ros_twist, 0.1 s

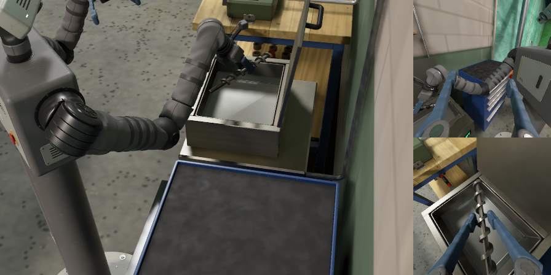R 712 -45 985, 61 7 -79, 17 -99 4, 26. L 356 135 1252, -11 -99 -8, -98 12 -17, 124. Camera -195 -1197 2056, 39 61 -69, 82 -57 -4

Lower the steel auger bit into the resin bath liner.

right_twist: {linear: {x: 0.067, y: 0.001, z: -0.088}, angular: {x: 0.08, y: -0.05, z: 0.28}}
right_gripper: {position: 0.000}
left_twist: {linear: {x: 0.000, y: 0.000, z: 0.000}, angular: {x: 0.00, y: 0.00, z: 0.00}}
left_gripper: {position: 0.124}
